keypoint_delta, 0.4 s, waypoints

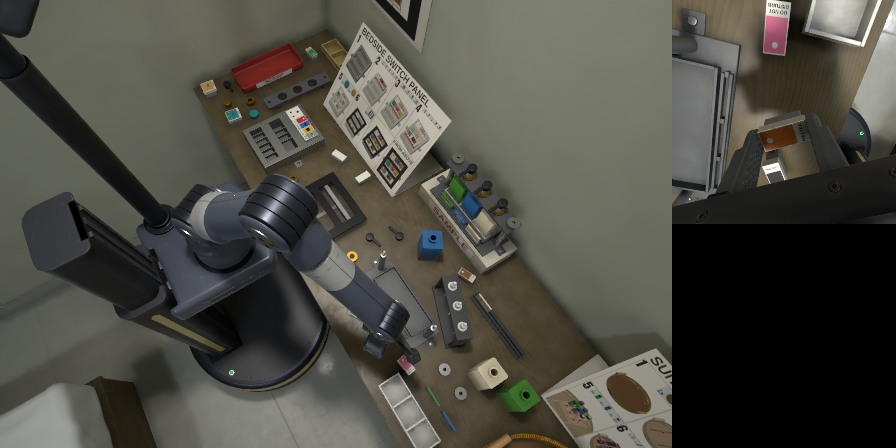R 81 1048 166, 0 100 0, -49 0 -87, 44. Base. Camera 1122, -2 91 41, 100 3 0

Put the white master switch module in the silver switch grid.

R471431565498501492502501512 B500500500
